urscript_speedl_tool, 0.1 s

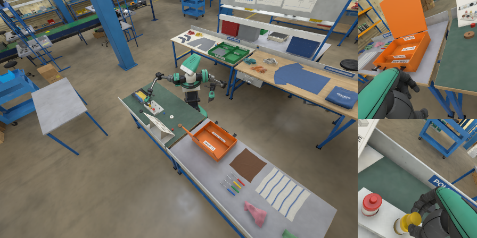R -626 1539 1558, 4 100 -4, -75 0 -66, 18, tips 15 28 124, 24 61 125, 5 61 125, -10 43 56, -22 42 51. L 242 1473 1468, -19 98 -7, 13 9 99, 23, tips 15 -21 124, 15 -73 125, 6 -43 74, -10 -40 66, -21 -39 60. Base. Camera 1656, -9 78 62, 99 12 0

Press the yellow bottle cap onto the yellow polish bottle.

speedl(in_tool([-0.001, 0.000, 0.011, 0.00, 0.00, 0.00]), a=5) # right
rq_move(246) # right
set_thumb([0.000, 0.000, 0.000]) # right
set_index([0.000, 0.000, 0.000]) # right
set_middle([0.000, 0.000, 0.000]) # right
set_ring([0.000, 0.000, 0.000]) # right
set_little([0.000, 0.000, 0.000]) # right
speedl(in_tool([0.000, 0.000, 0.000, 0.00, 0.00, 0.00]), a=5) # left
rq_move(196) # left
set_thumb([0.000, 0.000, 0.000]) # left
set_index([0.000, 0.000, 0.000]) # left
set_middle([0.000, 0.000, 0.000]) # left
set_ring([0.000, 0.000, 0.000]) # left
set_little([0.000, 0.000, 0.000]) # left
set_base([0.000, 0.000, 0.00])
